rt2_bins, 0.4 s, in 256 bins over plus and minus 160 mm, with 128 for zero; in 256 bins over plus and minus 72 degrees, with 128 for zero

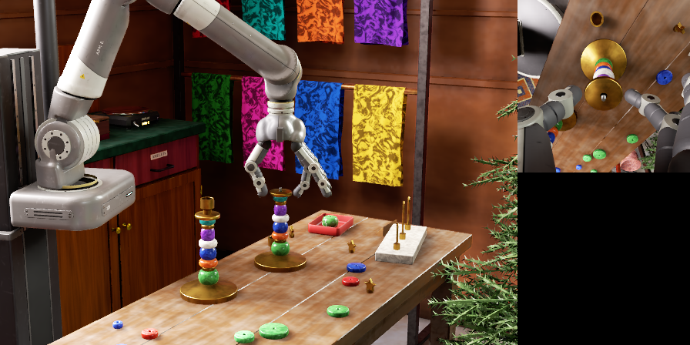R 536 111 186, 0 0 -100, 98 17 0, 58, tips 0 -42 176, 30 107 170, 0 40 178, -30 107 170. Camera 933 -1740 669, -23 95 -23, 97 24 0

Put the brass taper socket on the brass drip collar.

0 128 129 147 128 128 128 156 128 129 128 128 136 121 128 127 128 128 137 121
